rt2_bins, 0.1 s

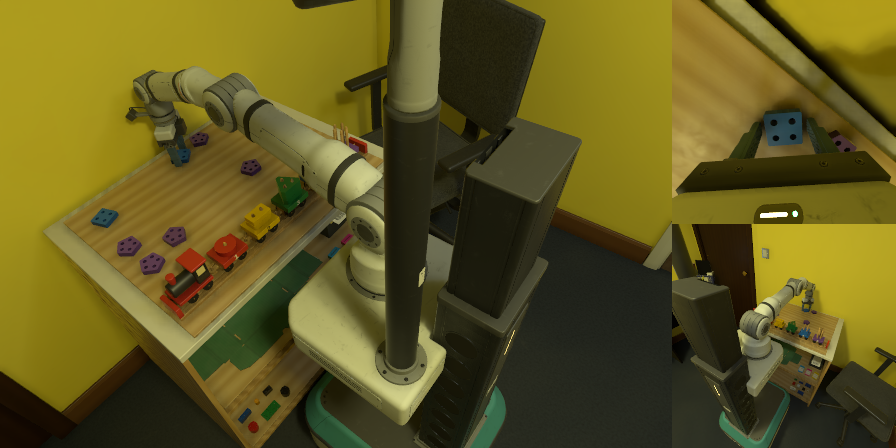R 815 -24 783, 0 0 -100, 68 -74 0, 64. Base. Camera -268 459 1620, 47 -48 -74, -77 -63 -9

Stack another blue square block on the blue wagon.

0 128 128 128 128 128 128 199 128 128 128
